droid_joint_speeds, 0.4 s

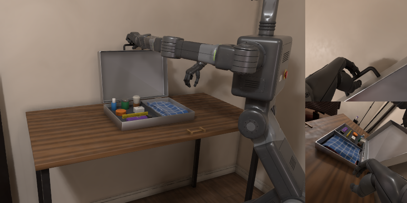R joints 63 71 -70 100 99 -53 -31, 456 -315 143, 0 0 -100, 61 79 0, 24, tips 15 27 124, 24 67 125, 6 67 125, -9 40 66, -21 39 59. L joints 93 -4 -95 33 21 -7 75, 774 -106 377, 66 -38 -64, -56 32 -77, 14, tips 15 -33 125, 24 -62 126, 6 -61 125, -10 -40 66, -21 -39 60. Torso joints 354. Base. Camera -260 1251 560, 52 -80 -30, -83 -55 4

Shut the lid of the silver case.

[0.00, 0.00, 0.00, 0.01, -0.01, 0.00, 0.01, 0.74, 0.000, 0.000, 0.000, 0.000, 0.000, 0.000, 0.000, 0.000, 0.000, 0.000, 0.000, 0.000, 0.000, 0.000, 0.000, -0.09, 0.47, 0.32, 0.91, -0.34, -0.46, 0.03, 0.88, 0.000, 0.003, 0.001, 0.000, 0.000, 0.000, 0.000, 0.000, 0.000, 0.000, 0.000, 0.002, 0.000, 0.000, 0.000, 0.002, 0.000, 0.000, 0.000]
